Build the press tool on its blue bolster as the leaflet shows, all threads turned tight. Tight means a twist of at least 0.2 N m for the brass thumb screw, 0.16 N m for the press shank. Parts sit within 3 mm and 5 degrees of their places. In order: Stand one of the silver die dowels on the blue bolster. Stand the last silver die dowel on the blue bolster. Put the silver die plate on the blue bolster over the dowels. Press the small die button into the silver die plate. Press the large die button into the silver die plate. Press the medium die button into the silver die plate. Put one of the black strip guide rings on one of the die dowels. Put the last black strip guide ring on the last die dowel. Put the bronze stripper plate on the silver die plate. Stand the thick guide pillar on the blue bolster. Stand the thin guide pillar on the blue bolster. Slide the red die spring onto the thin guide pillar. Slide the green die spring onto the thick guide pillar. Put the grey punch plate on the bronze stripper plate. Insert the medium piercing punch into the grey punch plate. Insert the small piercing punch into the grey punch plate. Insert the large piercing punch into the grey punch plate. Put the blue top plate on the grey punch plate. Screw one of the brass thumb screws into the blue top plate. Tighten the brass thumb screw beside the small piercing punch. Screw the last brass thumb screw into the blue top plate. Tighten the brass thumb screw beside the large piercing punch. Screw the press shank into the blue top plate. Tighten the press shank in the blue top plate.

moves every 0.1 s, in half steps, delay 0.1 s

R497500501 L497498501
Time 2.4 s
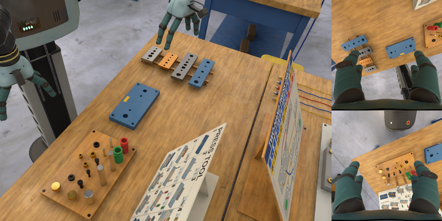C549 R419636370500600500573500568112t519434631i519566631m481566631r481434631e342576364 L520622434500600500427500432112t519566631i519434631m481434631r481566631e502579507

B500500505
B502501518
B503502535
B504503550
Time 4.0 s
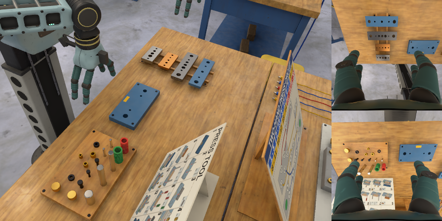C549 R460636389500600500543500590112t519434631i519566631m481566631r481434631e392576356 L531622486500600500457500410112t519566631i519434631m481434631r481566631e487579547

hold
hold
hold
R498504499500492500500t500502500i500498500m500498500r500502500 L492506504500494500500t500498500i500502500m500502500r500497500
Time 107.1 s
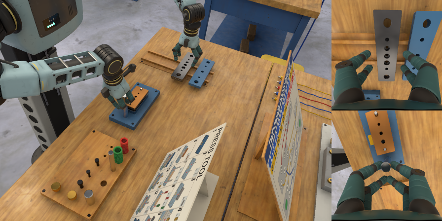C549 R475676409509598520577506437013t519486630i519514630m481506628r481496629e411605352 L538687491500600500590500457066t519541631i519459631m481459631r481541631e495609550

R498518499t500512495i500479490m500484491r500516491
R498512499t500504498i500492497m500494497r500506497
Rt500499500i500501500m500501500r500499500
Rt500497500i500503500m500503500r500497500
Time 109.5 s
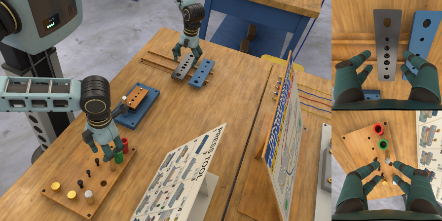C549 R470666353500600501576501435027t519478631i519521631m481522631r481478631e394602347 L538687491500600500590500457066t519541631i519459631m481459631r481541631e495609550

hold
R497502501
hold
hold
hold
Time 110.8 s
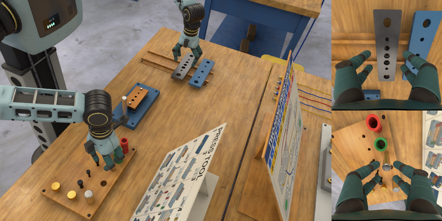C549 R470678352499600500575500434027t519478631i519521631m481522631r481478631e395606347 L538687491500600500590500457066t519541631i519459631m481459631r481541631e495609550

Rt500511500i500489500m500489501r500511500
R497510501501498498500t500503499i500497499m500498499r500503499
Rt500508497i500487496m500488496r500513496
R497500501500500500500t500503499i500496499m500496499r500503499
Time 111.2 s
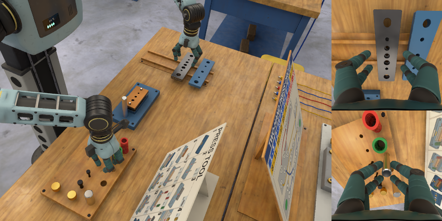C549 R470681352500600500576500434014t519485631i519515631m481515631r481485631e396607347 L538687491500600500590500457066t519541631i519459631m481459631r481541631e495609550

Rt500510497i500486495m500486495r500513495
Rt500516494i500477489m500480491r500519491
Rt500519491i500471484m500477487r500522487
Rm500481489r500518489
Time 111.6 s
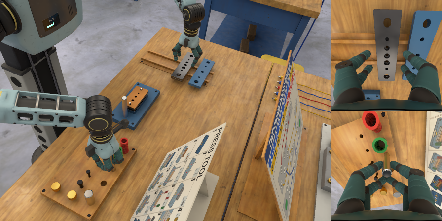C549 R470681352500600500576500434010t519487630i519514631m481506628r481494628e396607347 L538687491500600500590500457066t519541631i519459631m481459631r481541631e495609550

R497488501r500518489
R497474501
R499444502
R499416502e491470501
R499390504e495462503
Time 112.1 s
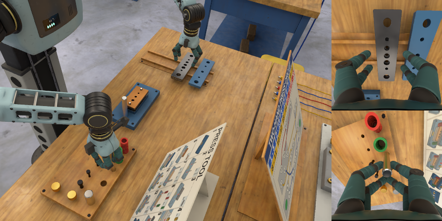C549 R470677352500600500576500434010t519488630i519513631m481505628r481495627e395606347 L538687491500600500590500457066t519541631i519459631m481459631r481541631e495609550

R499380510
R505398531
R512426556
R520460590
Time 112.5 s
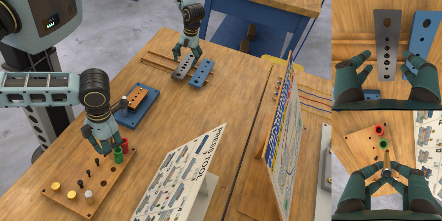C549 R470662354500600500576500434009t519488630i519513631m481505628r481495627e394601347 L538687491500600500590500457066t519541631i519459631m481459631r481541631e495609550

R525486616
R530500635e561486519
R532504642e573482527
R530504645
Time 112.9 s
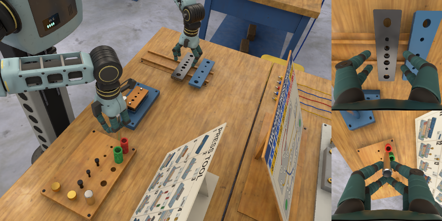C549 R475658372500600499576500434009t519488630i519513631m481505628r481495627e400598349 L538687491500600500590500457066t519541631i519459631m481459631r481541631e495609550

R530504645
R530504647
R530504647
R532502648
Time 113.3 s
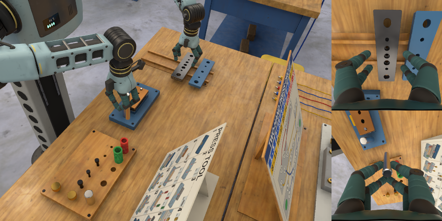C549 R480659394499600499575500434009t519488630i519513631m481505628r481495627e412596355 L538687491500600500590500457066t519541631i519459631m481459631r481541631e495609550

R532502646e589490569
R532502646e587490577
R532502646
R532502646
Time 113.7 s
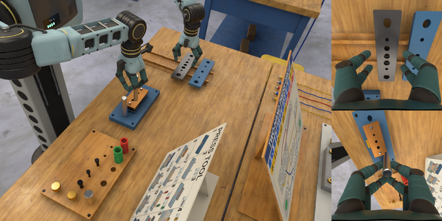C549 R485659416499600499575500434009t519488630i519513631m481505628r481495627e426594365 L538688491500600500590500457066t519541631i519459631m481459631r481541631e495609550

R531504644
R526518625
R521532603
R512550569
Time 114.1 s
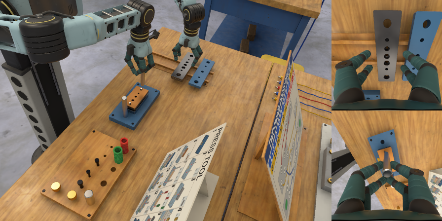C549 R490661437499600499576500434009t519488630i519513631m481505628r481495627e439595380 L538688491500600500590500457066t519541631i519459631m481459631r481541631e495609550

R505562537
R502560515
R499552504
R497536501
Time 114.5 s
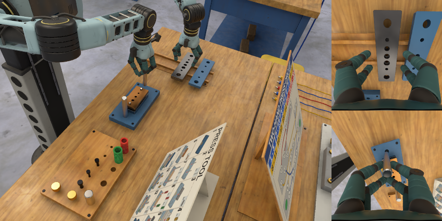C549 R491670444499600499575500434009t519488630i519513631m481505628r481495627e443599386 L538688491500600500590500457066t519541631i519459631m481459631r481541631e495609550

R497524501
R498514499
R498510499
R496506499
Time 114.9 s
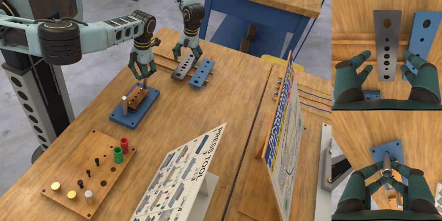C549 R491674444499600500575500434009t519488630i519513631m481505628r481495627e444602387 L538688491500600500590500457066t519541631i519459631m481459631r481541631e495609550

R496504499
hold
hold
hold
R496504499501500498500
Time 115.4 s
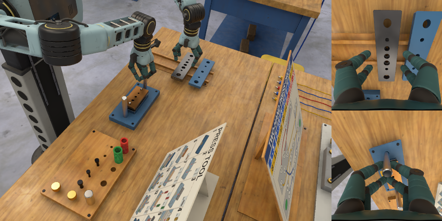C549 R491675444500600500576500434009t519488630i519513631m481505628r481495627e444602387 L538688491500600500590500457066t519541631i519459631m481459631r481541631e495609550

R496508499499500497500
R496510499
R496510499
R496508499
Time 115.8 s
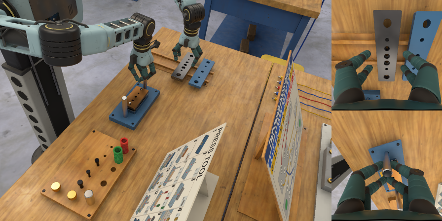C549 R491677444500600499576499434009t519488630i519513631m481505628r481495627e444603387 L538688491500600500590500457066t519541631i519459631m481459631r481541631e495609550

R496506499
hold
hold
hold
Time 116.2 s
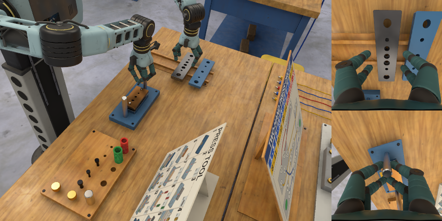C549 R491678444500600499576499434009t519488630i519513631m481505628r481495627e444603387 L538688491500600500590500457066t519541631i519459631m481459631r481541631e495609550

Rt500517492i500471483
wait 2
R498506499
R498514499
R496518499
R496518499t500513495i500477489m500486493r500514493
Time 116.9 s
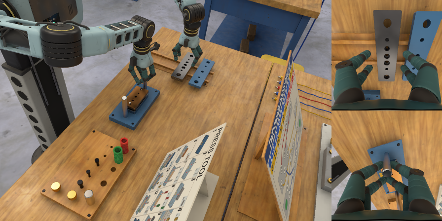C549 R491679444501600499576499434009t519488630i519513631m481505628r481495627e444604387 L538688491500600500590500457066t519541631i519459631m481459631r481541631e495609550

R496512499t500504499i500492497m500495498r500505498
Rt500499500i500501500m500501500r500499500
Rt500497500i500503500m500503500r500497500
R496498499t500495500i500505500m500505500r500495500
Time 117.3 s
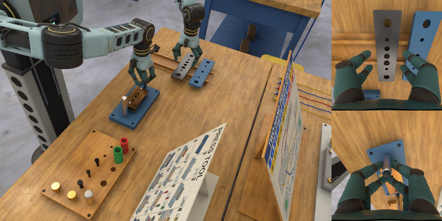C549 R491681444501600499576499434013t519486631i519515631m481507628r481493628e444605387 L538688491500600500590500457066t519541631i519459631m481459631r481541631e495609550

R498488499t500492500i500507500m500510502r500490502
R498470499t500494500m500511502r500489502
R496440499t500497500i500503500m500510502r500491502e494464498
R495416494500504500500r500494502e491454495
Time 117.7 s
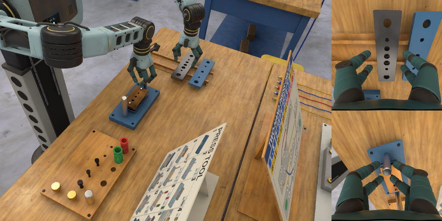C549 R491679444501600499575499434027t519479631i519521631m481516630r481484630e444604387 L538688491500600500590500457066t519541631i519459631m481459631r481541631e495609550

R493414481500518500500m500504501
R490426464500536500500t500495501i500504500m500507501r500493501
R487452440500558500500t500495500
R484476422500574500500i500504500
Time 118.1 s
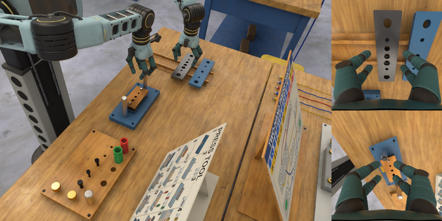C549 R490667441501600499568499427031t519476631i519523631m481523631r481477631e442597385 L538688491500600500590500457066t519541631i519459631m481459631r481541631e495609550

R482494411500586500500t500499500
R479502406502592501500
R480504404502594501500
R480504404500594500500
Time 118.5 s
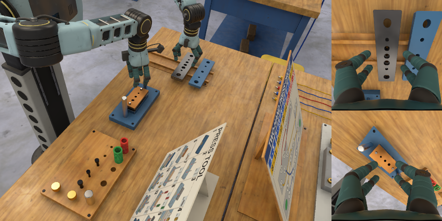C549 R488666428501600499529499404036t519474631i519526631m481526631r481474631e436595376 L538688491500600500590500457066t519541631i519459631m481459631r481541631e495609550

R480506404500594500500
R480506404500594500500e452492454
R480510404500594500500
R480512404500592500500
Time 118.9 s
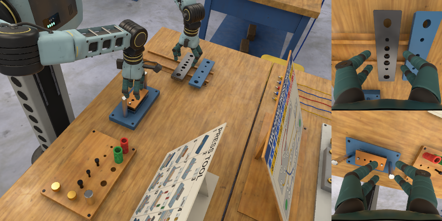C549 R486667413501600500479500402036t519474631i519526631m481526631r481474631e428594367 L538688491500600500590500457066t519541631i519459631m481459631r481541631e495609550

R480518404500592500500
R480524404500594500500
R480528404500594500500
R479532406499594502500
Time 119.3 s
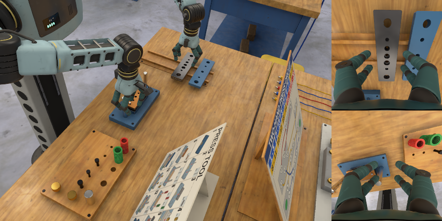C549 R483669398501600500435500424036t519474631i519526631m481526631r481474631e420594360 L538687491500600500590500457066t519541631i519459631m481459631r481541631e495609550

R480532408500590500500e463508476
R481530412500586500500
R484524428500570500500
R487516448500552500500
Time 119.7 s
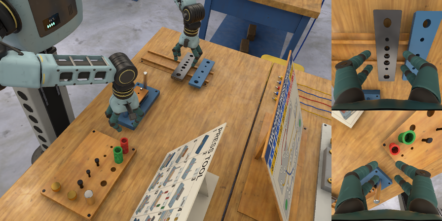C549 R481674384500600500407500463036t519474631i519526631m481526631r481474631e414596355 L538688491500600500590500457066t519541631i519459631m481459631r481541631e495609550

R491512468500530500500
R495510484
hold
R498506499
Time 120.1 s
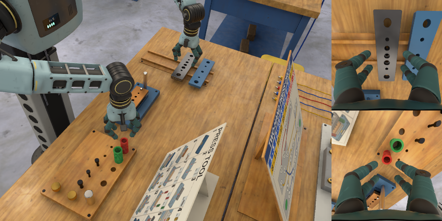C549 R480677379500600501402500480036t519474631i519526631m481526631r481474631e411597354 L538687491500600500590500457066t519541631i519459631m481459631r481541631e495609550

hold
hold
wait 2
R496506499
R496516499
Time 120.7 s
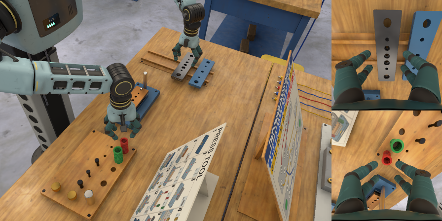C549 R480677379500600500402500480036t519474631i519526631m481526631r481474631e411597354 L538687491500600500590500457066t519541631i519459631m481459631r481541631e495609550

R496532499
R497542501
R497538501
R497530501t500506500i500494500m500494500r500506500
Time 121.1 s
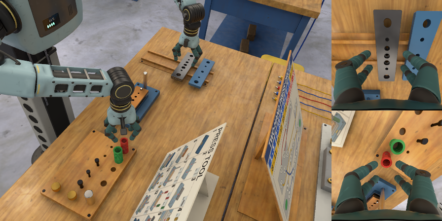C549 R480681378500600500402500480036t519474631i519526631m481526631r481474631e412599354 L538687491500600500590500457066t519541631i519459631m481459631r481541631e495609550

Rt500503500i500497500m500498500r500503500
Rt500505499i500492498m500492498r500508498
Rt500505500i500495500m500495500r500505500
Ri500495500r500505500
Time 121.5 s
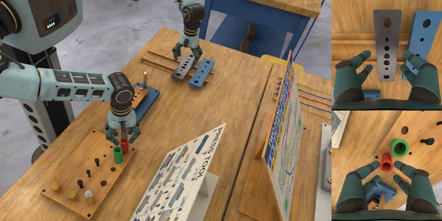C549 R480685379500600500402500480029t519478631i519523631m481523631r481477631e413600354 L538687491500600500590500457066t519541631i519459631m481459631r481541631e495609550

R498500499t500504501i500497501m500497501r500503501
Rt500499500i500501500m500496500r500504500
Rt500503499i500495499m500496499r500503499
R498498499t500507497i500490496m500492497r500508497
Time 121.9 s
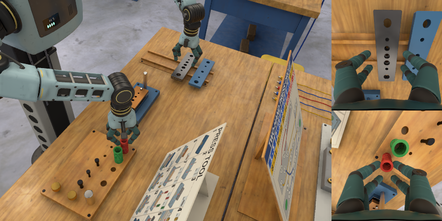C549 R480685379500600500402500480023t519481632i519520631m481516631r481484631e413600354 L538687491500600500590500457066t519541631i519459631m481459631r481541631e495609550

R498490499t500510496i500486495m500489495r500511495
R497478501t500509497m500491496r500509496
R500458508t500509497i500486495r500506497
R500444519r500503499
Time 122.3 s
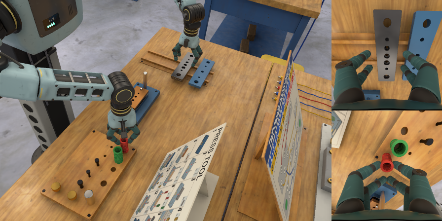C549 R480684378500600500402500480020t519482631i519518631m481507627r481493627e413600354 L538688491500600500590500457066t519541631i519459631m481459631r481541631e495609550

R506438548500502500500
R512442577
R519444602e550468536
R520446617499502502500e557466545
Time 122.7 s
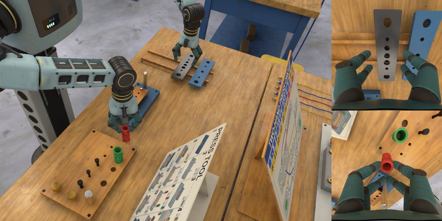C549 R481675386500600500402500481020t519482631i519518631m481507627r481493627e413597355 L538687491500600500590500457066t519541631i519459631m481459631r481541631e495609550

R522448626e563468553
R522452632500502500500e565472560
R521458634
R523462635501502498500
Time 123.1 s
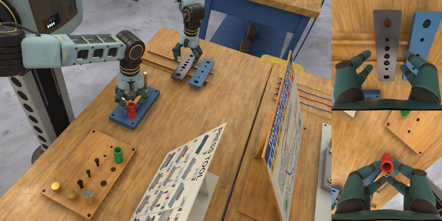C549 R485667405500600499402500482020t519483631i519518631m481507627r481493627e423591363 L538688491500600500590500457066t519541631i519459631m481459631r481541631e495609550

R523466637502502501500
R523470637
R523470637502502501500
R523470637
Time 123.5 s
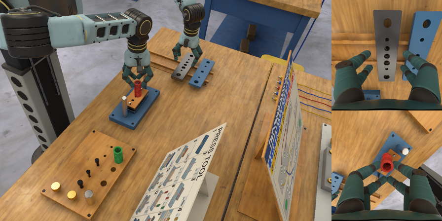C549 R488662424499600499401499483020t519483631i519518631m481507627r481493627e433589374 L538688491500600500590500457066t519541631i519459631m481459631r481541631e495609550

R521472628501502498500
R518474617
R513480592501502498500
R509486566
